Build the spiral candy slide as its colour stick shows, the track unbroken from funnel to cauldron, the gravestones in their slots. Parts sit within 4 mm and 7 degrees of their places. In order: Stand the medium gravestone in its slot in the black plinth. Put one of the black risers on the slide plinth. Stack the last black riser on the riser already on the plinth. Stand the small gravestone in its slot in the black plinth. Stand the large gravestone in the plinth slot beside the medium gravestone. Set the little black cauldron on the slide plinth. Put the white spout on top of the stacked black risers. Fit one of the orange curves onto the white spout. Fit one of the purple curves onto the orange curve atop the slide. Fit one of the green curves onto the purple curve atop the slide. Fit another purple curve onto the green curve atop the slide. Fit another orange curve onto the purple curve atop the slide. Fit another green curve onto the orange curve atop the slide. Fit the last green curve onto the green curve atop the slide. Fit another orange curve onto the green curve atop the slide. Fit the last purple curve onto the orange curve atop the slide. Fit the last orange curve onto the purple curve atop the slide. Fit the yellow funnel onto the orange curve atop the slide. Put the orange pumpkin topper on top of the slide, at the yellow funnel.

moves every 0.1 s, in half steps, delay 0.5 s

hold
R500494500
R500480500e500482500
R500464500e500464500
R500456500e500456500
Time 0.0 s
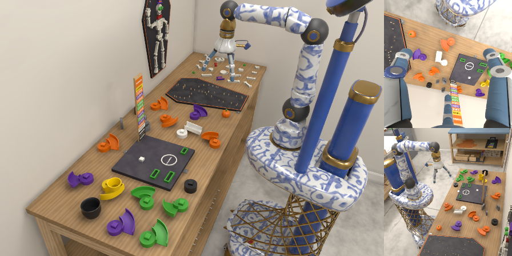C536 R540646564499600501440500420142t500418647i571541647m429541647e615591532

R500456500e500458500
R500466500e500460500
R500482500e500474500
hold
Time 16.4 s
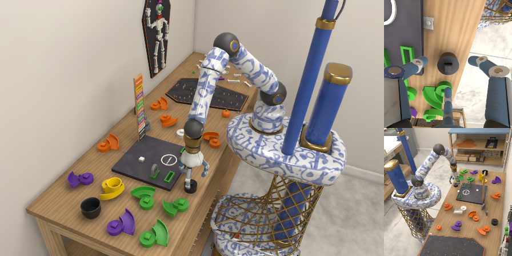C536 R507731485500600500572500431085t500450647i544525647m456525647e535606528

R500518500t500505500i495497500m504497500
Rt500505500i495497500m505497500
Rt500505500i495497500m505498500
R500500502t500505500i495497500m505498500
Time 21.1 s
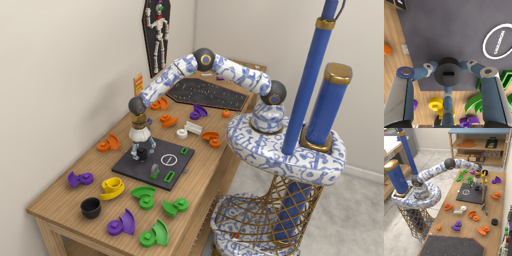C536 R452732523500600501559501419048t500469646i528516646m471517646e518630550

R500512502
R500508500
hold
R500502502
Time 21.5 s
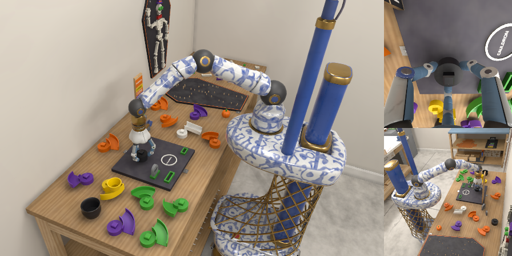C536 R452734523500600501559501419048t500469646i528517646m471517646e517631550

hold
hold
Rt500513495i482490493m518490493
R500500502t500500501i499500500m501500500
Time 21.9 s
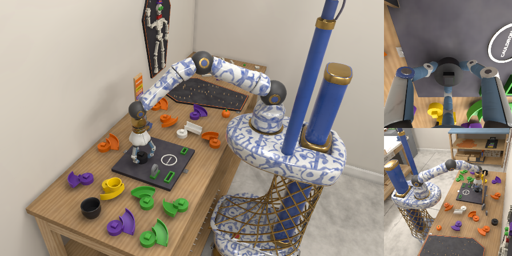C536 R452737523500600501559501419048t500469646i528517646m471517646e516633549

Rt500499500i501500500m499500500
Rt500498500i501500500m499500500
Rt500498499i501500500m499500500
Rt500498500i502501500m499501500
Rt500491500i508504500m494504500
R502496500t500486501i512506500m487507500
R502484500t500482501i514508500m485508500
R500472500t500486500i511507500
R505462505i507504500
R515458516500504500500
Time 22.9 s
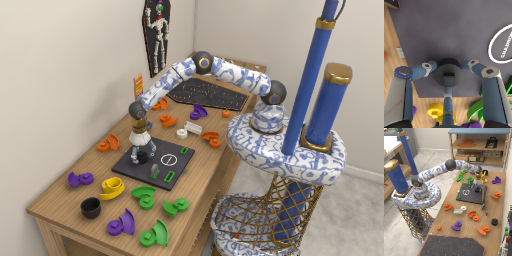C536 R452737524500600501559501419056t500466646i531519647m468519647e516633549

R534456541502508502500
R553458568503512504500
R561464589503518504500
R561474601503520504500
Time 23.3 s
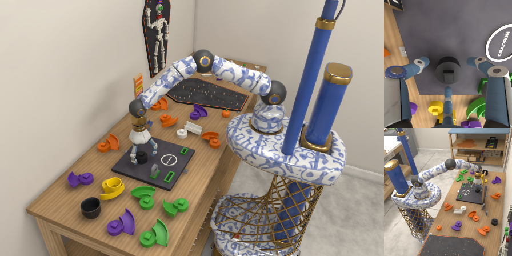C536 R452733524500600501559501419091t500447647i546527647m453527647e518629550

R552482608505522505500
R543486614505524505500
R529490617503526506500
R518494619503526508500
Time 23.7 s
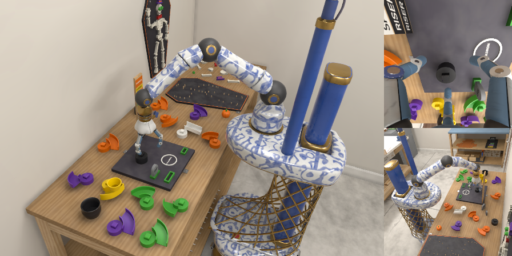C536 R460724535497600502553503415094t500445646i548528647m452527647e528614558

R503498617503526508500
R489500616503526508500
R474502614504526509500
R462504613504524509500
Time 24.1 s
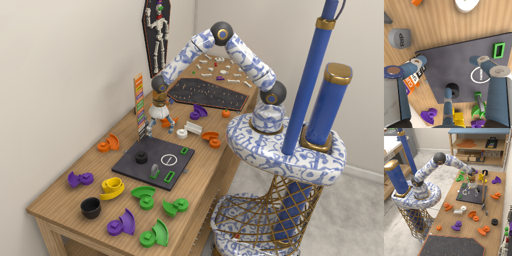C536 R471720559493600506537508407094t500445646i548528647m452527647e538605567

R446506607504524509500
R435510601502524510500
R424512595502522510500
R416512586502520510500
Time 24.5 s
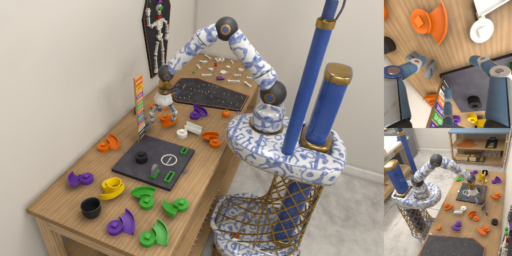C536 R471719585489599509517511402094t500445646i548528647m452527647e540606576

R414514573502518510500
R419516557503516508500
R441514535503510506500
R467512518501504506500
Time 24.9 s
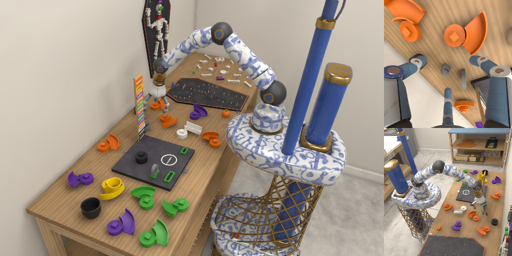C536 R459721609484598513498513401094t500445646i548528647m452527647e534619585

R483510507
R494510501502500502500
R498506498
hold
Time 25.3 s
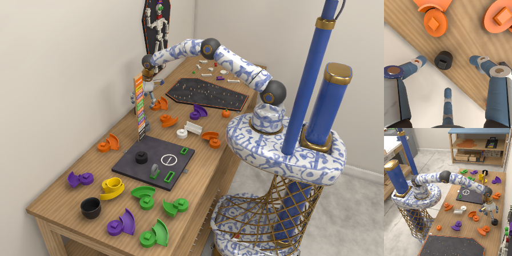C536 R442724625482597516484513402094t500445646i548528647m452527647e525640587

hold
hold
R500500498
hold
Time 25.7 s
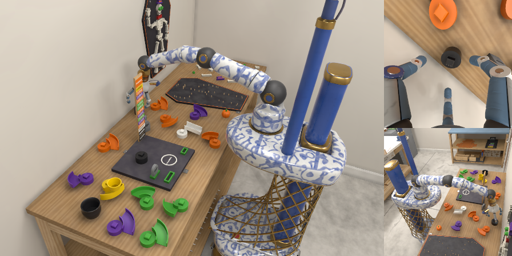C536 R439726626480597516483513402094t500445646i548528647m452527647e524644587

R500498498
hold
hold
hold
R500506502t500506500i496498500m504498500
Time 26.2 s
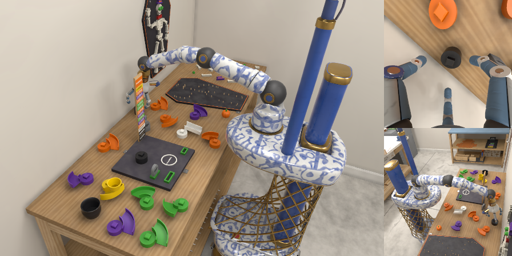C536 R439727626480597517483514402094t500445646i548528647m452527647e524643587

R498512502498502500500
R499520504t500505500i496498500m504498500
R499528504500502502500t500505500i496498500m504498500
R498532502500502502500t500505500i496497500m504498500
R500536500t500505500i496497500m504497500
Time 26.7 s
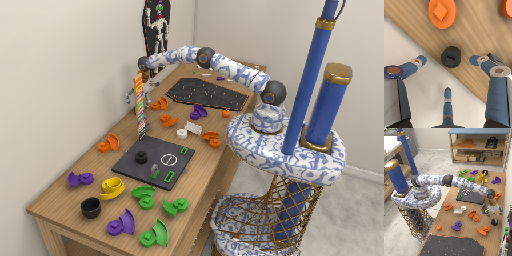C536 R439726626480597517483514402094t500445646i548528647m452527647e524644587

R500534500t500505500i496497500m504497500
R500528500t500505500i496498500m504497500
R500522500t500505500i495498500m504498500
R500514500t500505500i495498500m505498500
